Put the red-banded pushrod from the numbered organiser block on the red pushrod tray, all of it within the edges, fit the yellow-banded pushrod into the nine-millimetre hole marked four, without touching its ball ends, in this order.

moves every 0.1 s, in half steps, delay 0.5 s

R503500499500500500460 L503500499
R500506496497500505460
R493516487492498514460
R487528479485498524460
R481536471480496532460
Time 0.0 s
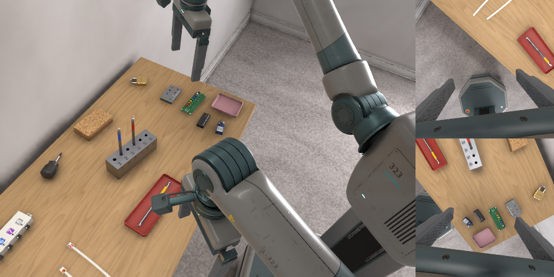C550 R508647436500600500456500590128e577590484 L521660313500600500456500590128e582607255

R479538468477496538478
R476538464476494539500e522604551
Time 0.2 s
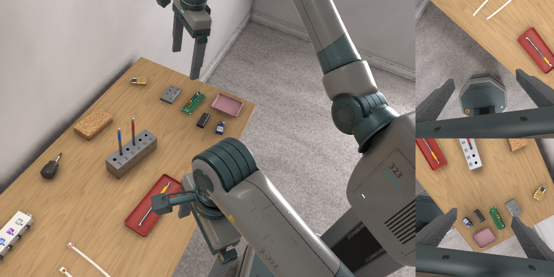C550 R508647436500600500456500590098e577590484 L521660313500600500456500590128e582607255

R477538462476494539500e534574542
R477538462477494538500e546540532
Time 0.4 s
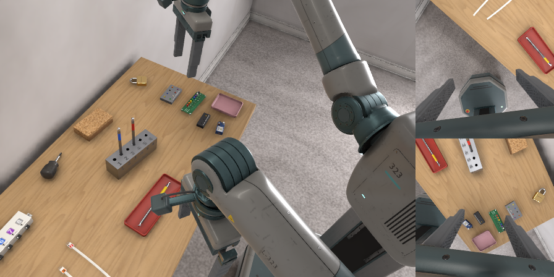C550 R507648435496600498456500590068e578592485 L521660313500600500456500590128e582607255

R478538461476496539500e557520529
R477538462475496541500
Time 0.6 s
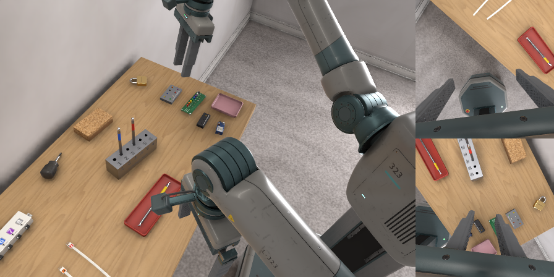C550 R505651433487599492455501589031e579598489 L521660313500600500456500590128e582607255

R477538462473496540500
R478538465472494542500
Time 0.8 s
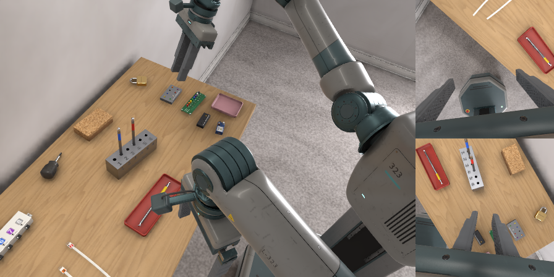C550 R503655431476596485454502589030e581608494 L521660313500600500456501590128e582607255

R478538465472494542500
R478536465474494543500
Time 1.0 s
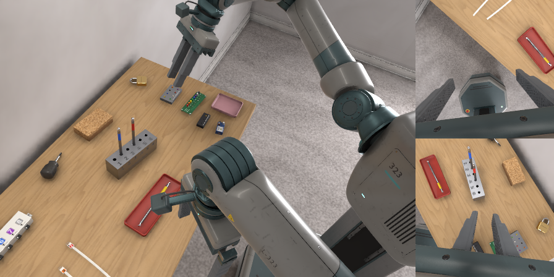C550 R500658428466592478452503588030e584612497 L521660313500600500456500590128e582607255

R478534465474496543500
R478534465474496543500
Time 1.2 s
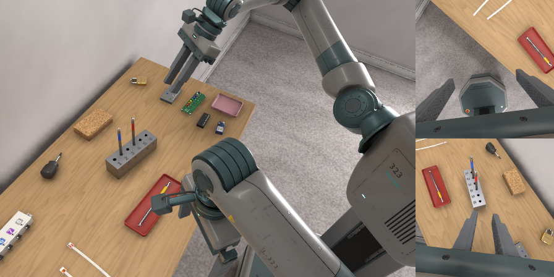C550 R498661424456585472451503587030e589613499 L521660313500600500456500590128e582607255

R479532463475494541500e505568516
R481530464477494538500
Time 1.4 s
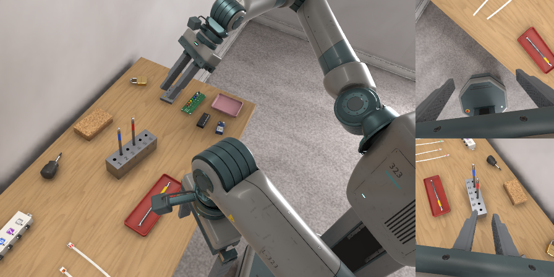C550 R496664422447577465449504586030e594613501 L521660313500600500456500590128e582607255

R481526464479494534500
R479522468481496531500
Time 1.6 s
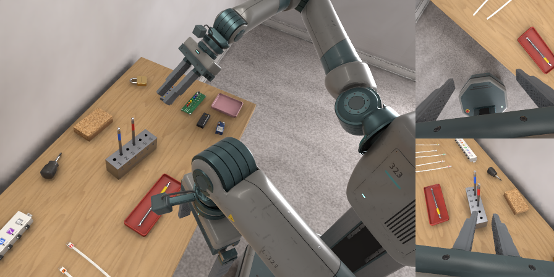C550 R494667419439568459447504585030e598614502 L521660313500600500456500590128e582607255

R480518471483496527500e481586501
R479516472485498524500e480576498 Le500500500
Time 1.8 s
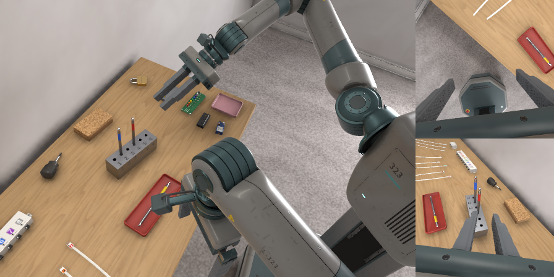C550 R491670416432557454446503584030e600615503 L521660313500600500456500590128e582607255

R480516475488498521500
R477514471488498521500
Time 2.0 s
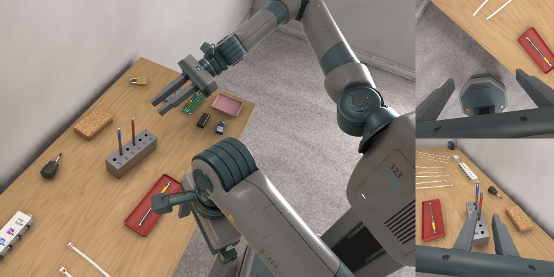C550 R490672414427546449444503583030e600622504 L521660313500600500456500590128e582607255

R476512473489498519500e474562490
R481508480492498514500
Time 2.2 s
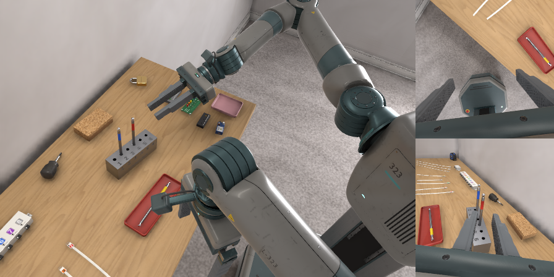C550 R488674411424537446443503582030e599631505 L521660313500600500456500590128e582607255

hold
hold
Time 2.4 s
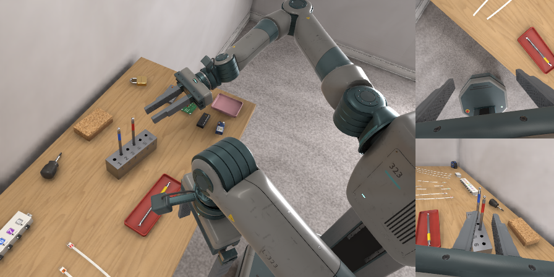C550 R486675409422530444442503582030e598637505 L521660313500600500456500590128e582607255

hold
R503500499
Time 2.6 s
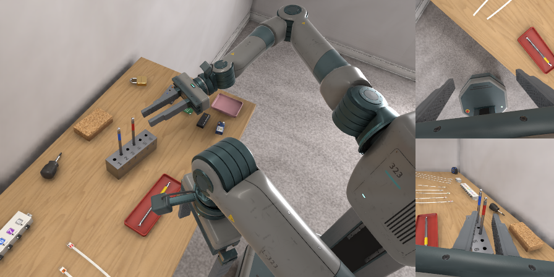C550 R484676407421523443442502581030e596643505 L521660313500600500456500590128e582607255

hold
R495500493500500500490
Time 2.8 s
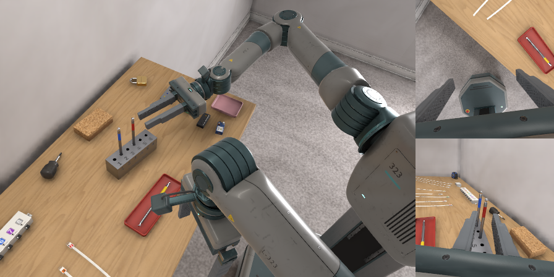C550 R482677405421519442441501581030e594648504 L521660313500600500456501590128e582607255

R484500484
R472500476
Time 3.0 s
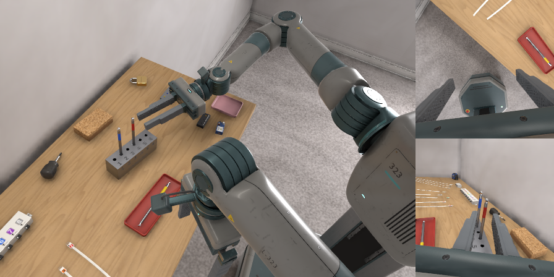C550 R482677405421518442441501581030e593648504 L521660313500600500456500590128e582607255

R469500474
R474500477
hold
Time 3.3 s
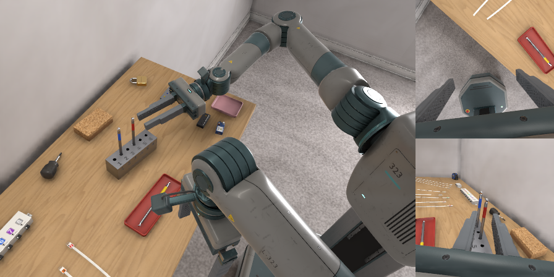C550 R482677405421518442441501581030e593648504 L521660313500600500456501590128e582607255

hold
hold
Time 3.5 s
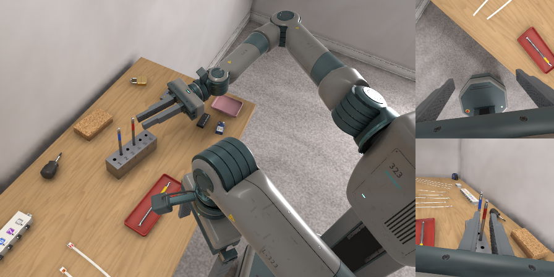C550 R480677404421518442441501581020e592648503 L521660313500600500456501590128e582607255

hold
hold
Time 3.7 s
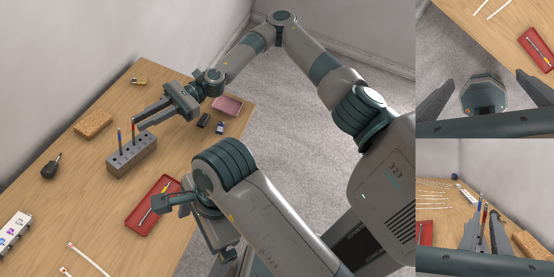C550 R477677401421518442441501581020e588648502 L521660313500600500456501590128e582607255

hold
R504502497
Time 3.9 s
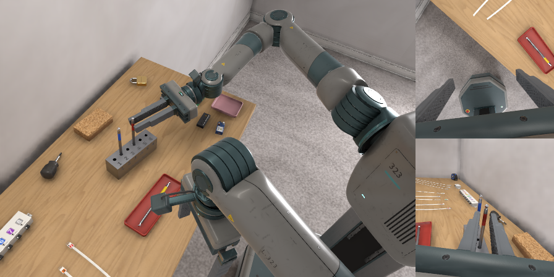C550 R476677400421518442441501581020e585647501 L521660313500600500456501590128e582607255

hold
hold
R504500497
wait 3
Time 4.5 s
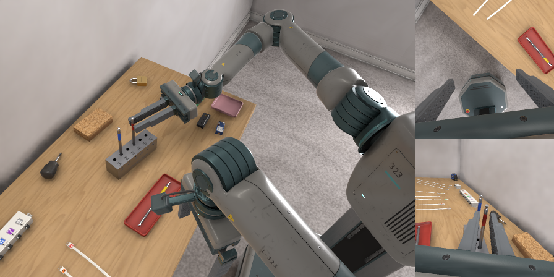C550 R476677400421518442441501581020e585647501 L521660313500600500456501590128e582607255

R503500499500500500480
hold
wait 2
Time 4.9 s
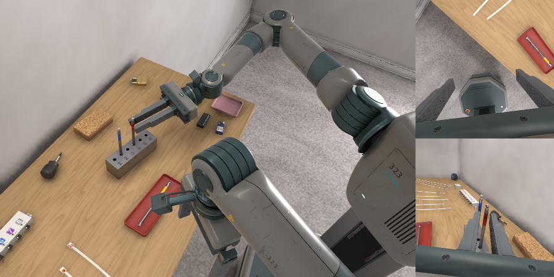C550 R476677400421518442441501581020e585647501 L521660313500600500456500590128e582607255

R503486499
R503458499
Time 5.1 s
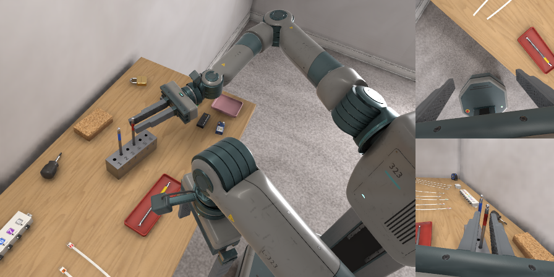C550 R476677400421518442441501581020e585647501 L521660313500600500456500590128e582607255

R503428499
R505404498
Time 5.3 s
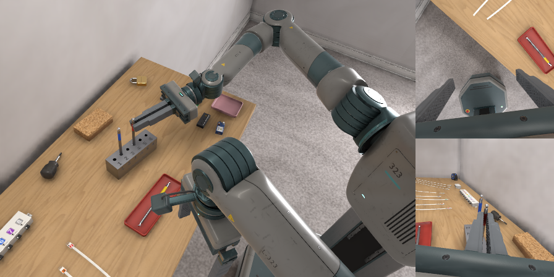C550 R476677400421518442441501581007e585647501 L521660313500600500456501590128e582607255

R504406493504500497500
R504426480511498492500
R506458464518494485500
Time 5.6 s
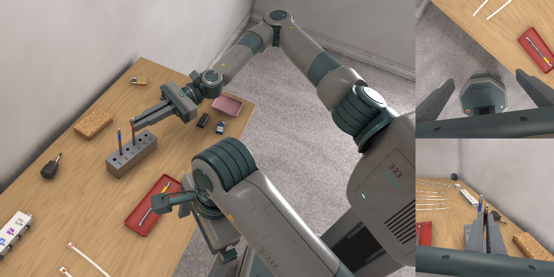C550 R476677400421518442441501581007e585647501 L521660313500600500456501590128e582607255

R508492448525492480500
R512520438531488474500
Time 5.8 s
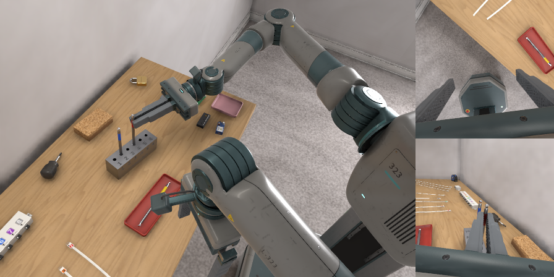C550 R476672400421519442441501581007e586645501 L521660313500600500456501590128e582607255

R514538433534488471500
R516544434536488467500
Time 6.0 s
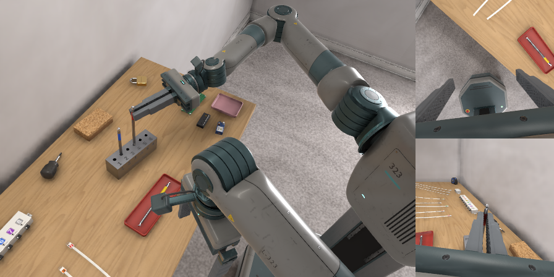C550 R476664400421519442441501581007e586642502 L521660313500600500456501590128e582607255

R518544434536488467500
R518542434536488467500
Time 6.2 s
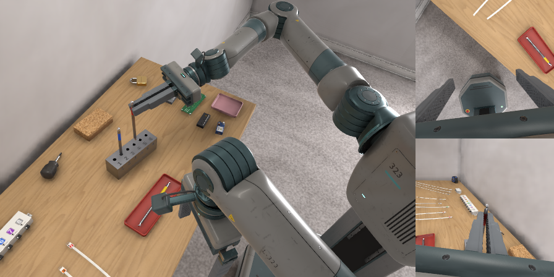C550 R476659398422524442440500580007e584639501 L521660313500600500456501590128e582607255

R517542436538488468500
R517542436537488470500
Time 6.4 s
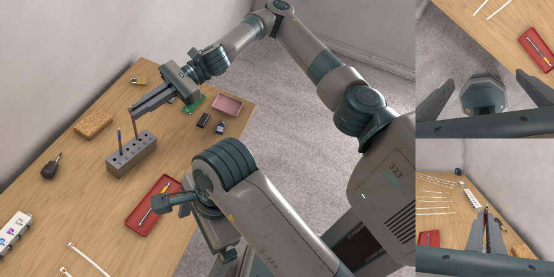C550 R476660393426534443438498579007e579638499 L521660313500600500456501590128e582607255

R517542436537488470500
R516540438535488469500
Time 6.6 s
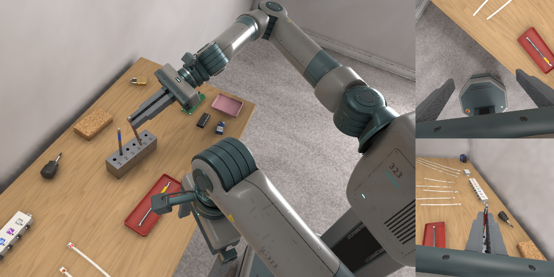C550 R477664388431546444435496576007e572639495 L521660313500600500456501590128e582607255

R516538438536488467500
R516538438538488468500
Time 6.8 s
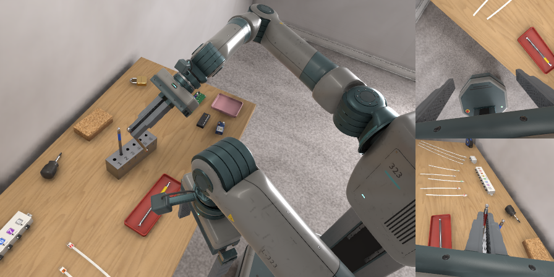C550 R478667383438558447432495573007e564640490 L521660313500600500456501590128e582607255

R518538439537488470500
R517536441537490470500
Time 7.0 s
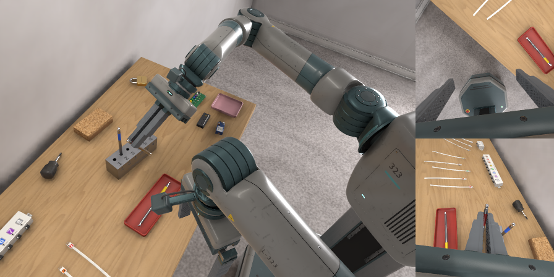C550 R479671378445568452429493570007e555641484 L521660313500600500456501590128e582607255

R518538443537490470500
R516542447537490470500
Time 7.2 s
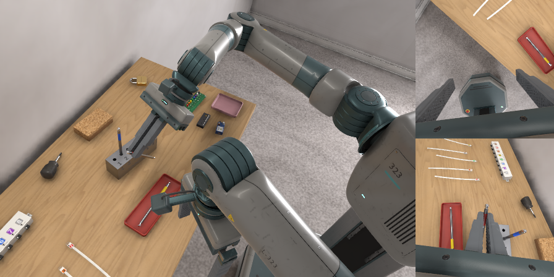C550 R480674372453577457426493567007e547641476 L521660313500600500456501590128e582607255

R514550453536490472500
R515560460533490473500
